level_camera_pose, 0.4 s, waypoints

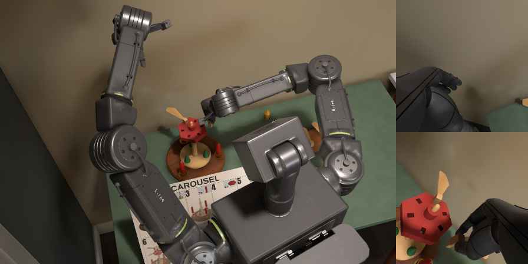R -36 1200 929, 0 100 -2, -43 2 90, 0, tips 6 30 104, 13 48 105, 6 38 53, -8 36 47, -18 35 43. L -220 852 897, 0 100 0, 48 0 -88, 81, tips 13 10 103, 18 -89 104, 3 -90 105, -11 -90 102, -24 -88 86. Base. Camera 1439, -5 80 59, 100 6 0
R491800482500600498457502590000t500500500i500500500m500500500r500500500l500500500 L445713474500600500548500412081t500500500i500500500m500500500r500500500l500500500 B500500500

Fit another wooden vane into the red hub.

R483798483500600500479500598000t504518494i504482492
